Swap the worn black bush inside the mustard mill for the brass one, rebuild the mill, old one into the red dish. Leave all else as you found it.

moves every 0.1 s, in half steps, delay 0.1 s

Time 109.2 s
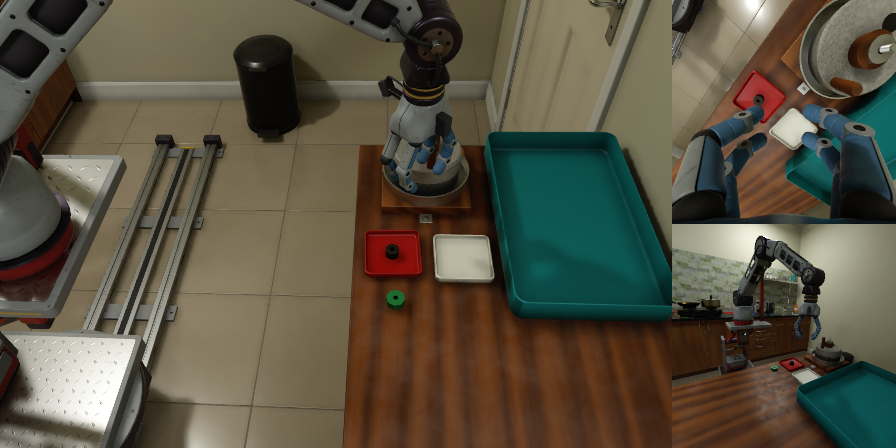C548 R523661421500600500575500566042t519471646i518529647m482529647r482471647e440556413

R486526452500462500500
R486528452498462501500
R485528450498462501500
R485530450500462500500
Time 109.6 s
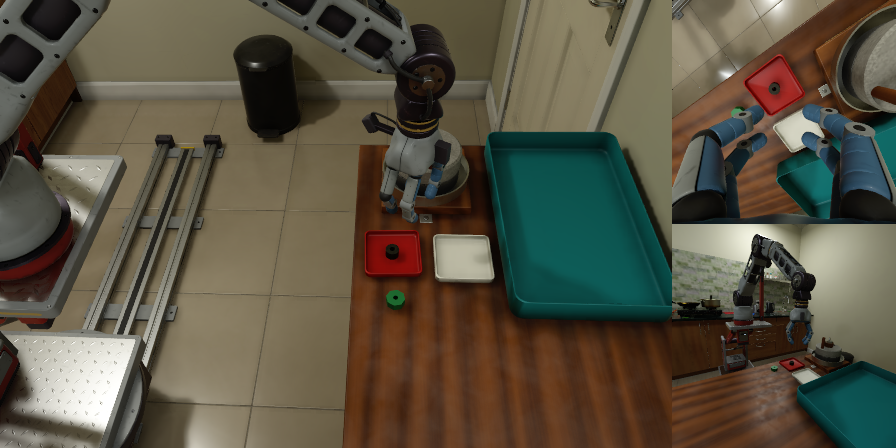C548 R520667411500600500553500585042t519471646i518529647m482529647r482471647e440555408

R488530451500462500500
R486530452500462500500
R485530450500462500500
R485530450500462500500
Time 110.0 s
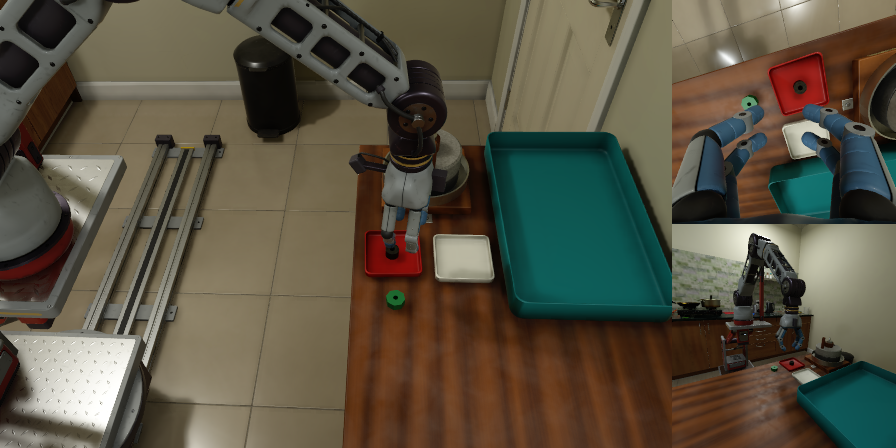C548 R517673400500600500527500596042t519471646i518529647m482529647r482471647e441556402

R488530451500462500500
R486534452500464500500
R486540452500464500500
R490542463498472501500
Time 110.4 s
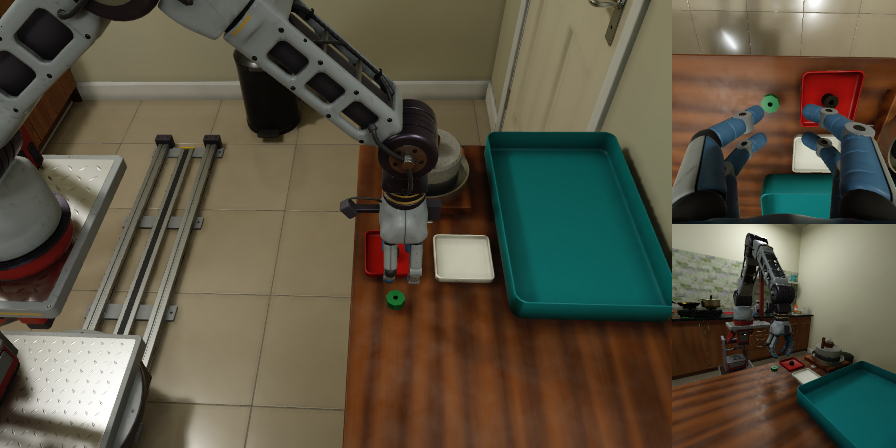C548 R514680389500600501500499600042t519471646i518529647m482529647r482471647e442558396

R493546477498482501500
R496536491
R499518496
hold
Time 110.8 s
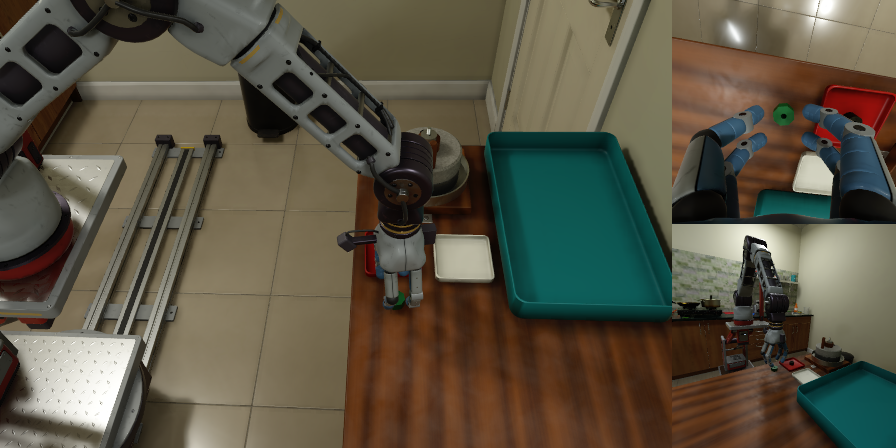C548 R513689385500600500488500599042t519471646i518529647m482529647r482471647e445562393

R500500500
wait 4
R500518500t500503501i500497500m500496500r500504500
R500536500t500504501i500495500m500495500r500506500
R500544500t500505500i500495500m500495500
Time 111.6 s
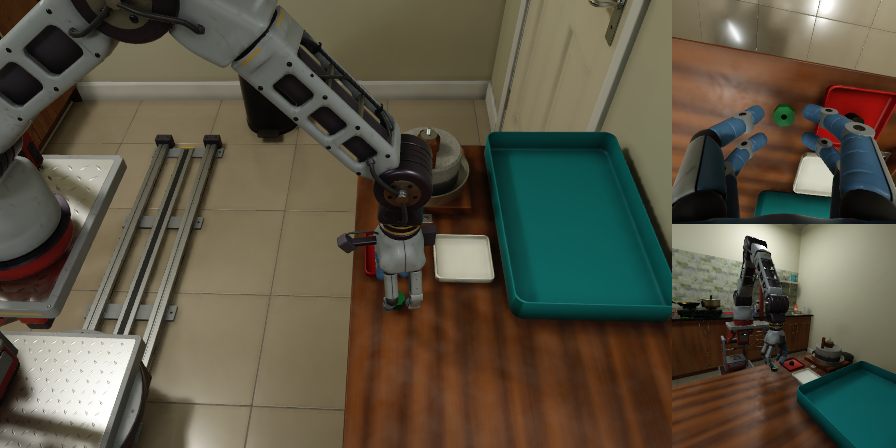C548 R513690385500600500488500599041t519471646i518528647m482528647r482471647e445563393

R500536500t500506500i500495500m500495500r500505500
R500522500t500506498i500494498m500493498r500507498
Rt500515495i500480493m500480493r500521493
Rt500502500i500498500m500498500r500503500
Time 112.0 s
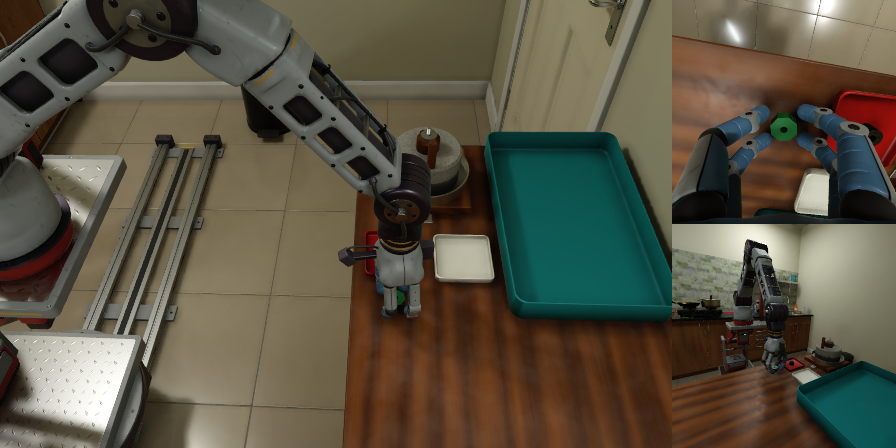C548 R513697385500600500488500599028t519478647i518522646m482522646r482478647e448567393

Rt500497502i500504502m500504502r500495502
Rt500492503i500510504m500510504r500489504
Rt500496501r500494502
Ri500502500m500502500r500498500
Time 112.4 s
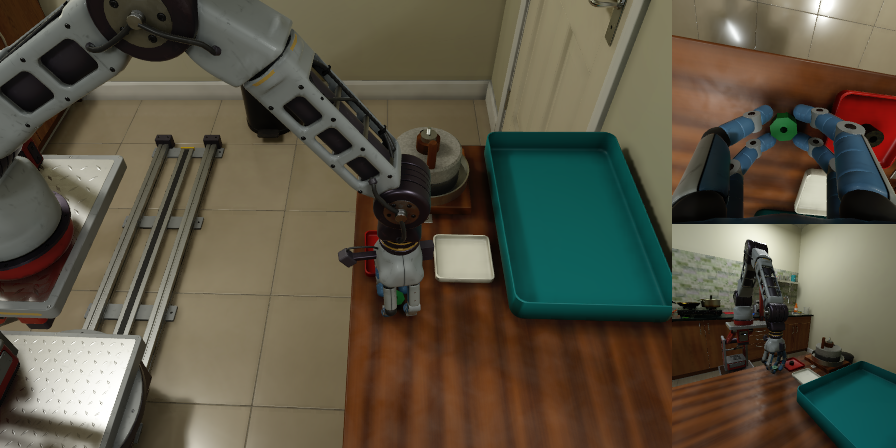C548 R513697385500600500488500599024t519480647i518520646m482519646r482481647e448567393

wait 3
Rt500502500i500499500m500499500r500502500
Rt500505500i500496500m500495500r500505500
Rt500505500
Rt500505500i500496500m500495500r500505500
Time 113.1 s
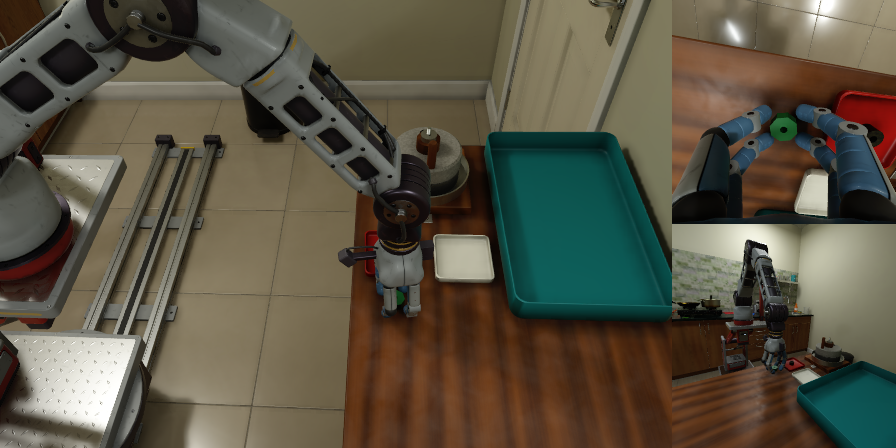C548 R513697385500600500488500599025t519480647i518521646m482520646r482480647e448567393

Rt500505500i500496500m500495500r500505500
Rt500505500i500496500m500495500r500505500
Rt500505500i500496500m500495500r500505500
Rt500505500i500496500m500495500r500505500
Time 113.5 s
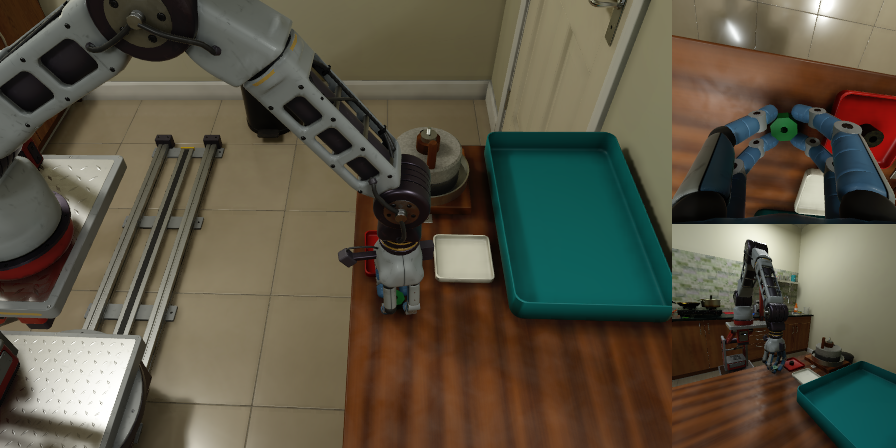C548 R513697385500600500488500599013t519487647i518516646m482514647r482486647e448567393

Rt500501500i500496500m500499500r500505500
Rt500502499i500499500m500498499r500502499
Rt500505498i500494498m500493497r500506497
Rt500506497i500494497m500492496r500507496
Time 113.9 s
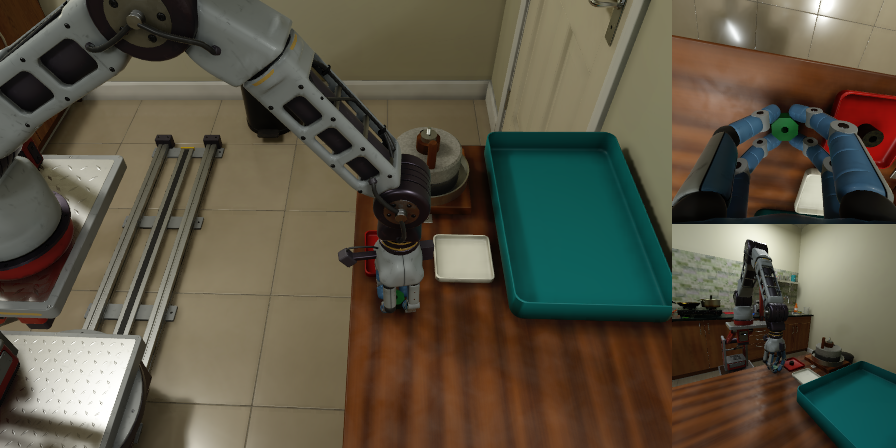C548 R513697385500600500488500599009t519489647i518514647m482513647r482489647e448567393

R500498500t500505498m500492497r500506497
R500488500i500494497m500494498
R500472500500498500500
R501450504500496500500
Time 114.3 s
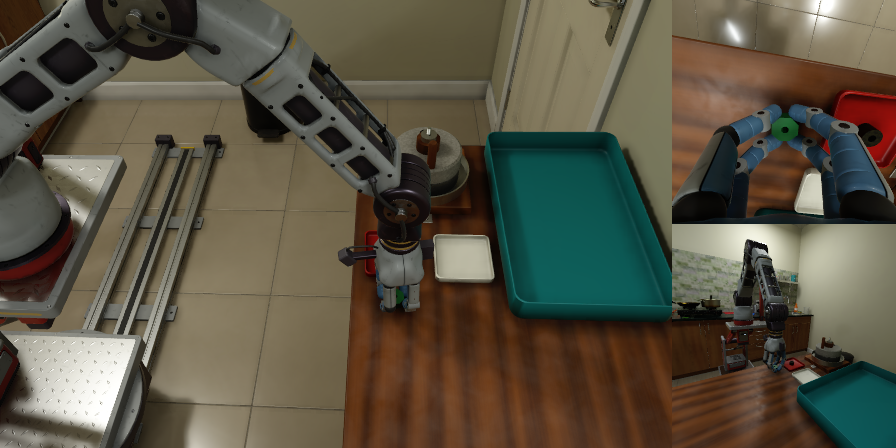C548 R513696385500600500488500599007t519490646i518513646m482511646r482490646e447566393

R505434513500490500500
R509432531500480500500
R513442546500470500500
R514452554500464500500
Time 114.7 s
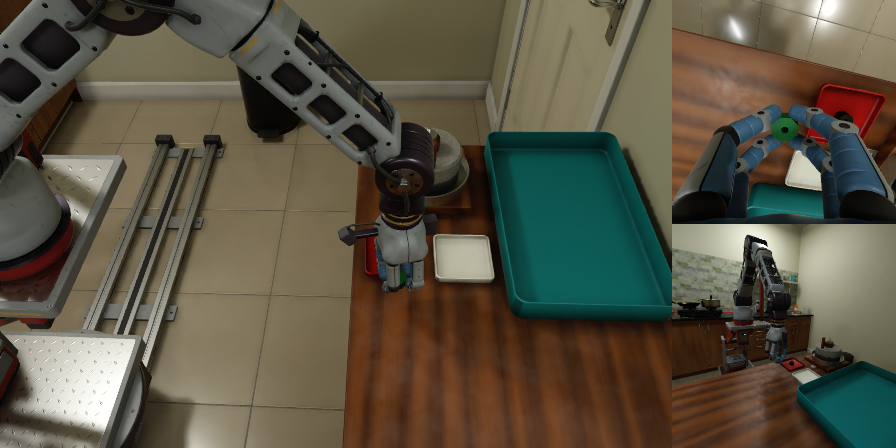C548 R514684388500600500480500598007t519490646i518513646m482511646r482490646e443560395

R515456556500462500500
R516460558501462502500
R516460558501462502500
R518460558502462499500
